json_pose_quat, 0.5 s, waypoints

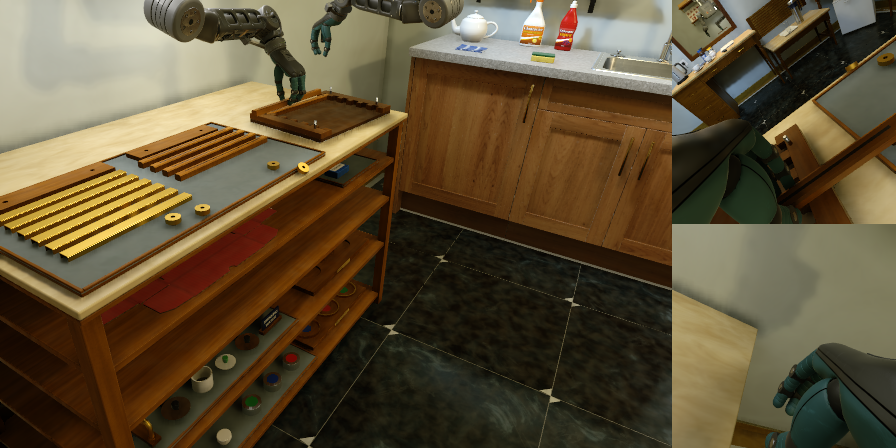R 364 -292 974, 0 0 -100, 100 0 0, 26, tips 15 27 124, 24 67 125, 6 67 125, -10 40 66. L 119 45 908, 1 2 -100, 97 24 1, 15, tips 15 -28 125, 21 -58 124, 4 -57 121, -10 -40 66. Base. Camera -983 887 1295, 62 -60 -50, -67 -74 5
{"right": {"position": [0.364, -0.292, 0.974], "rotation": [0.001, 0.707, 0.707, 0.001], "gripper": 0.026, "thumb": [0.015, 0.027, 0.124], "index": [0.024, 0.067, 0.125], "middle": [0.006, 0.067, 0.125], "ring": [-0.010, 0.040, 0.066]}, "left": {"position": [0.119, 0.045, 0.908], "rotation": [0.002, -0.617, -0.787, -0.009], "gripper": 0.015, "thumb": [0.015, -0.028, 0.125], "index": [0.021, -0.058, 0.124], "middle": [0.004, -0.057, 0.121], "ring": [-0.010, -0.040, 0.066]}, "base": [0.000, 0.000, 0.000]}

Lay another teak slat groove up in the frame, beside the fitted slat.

{"right": {"position": [0.363, -0.291, 0.974], "rotation": [0.000, 0.707, 0.707, 0.000], "index": [0.024, 0.068, 0.126], "middle": [0.006, 0.067, 0.126]}, "left": {"position": [0.177, -0.062, 0.903], "rotation": [-0.001, -0.623, -0.782, -0.013], "gripper": 0.000, "thumb": [0.015, -0.032, 0.124], "index": [0.021, -0.056, 0.124], "middle": [0.004, -0.055, 0.120]}}
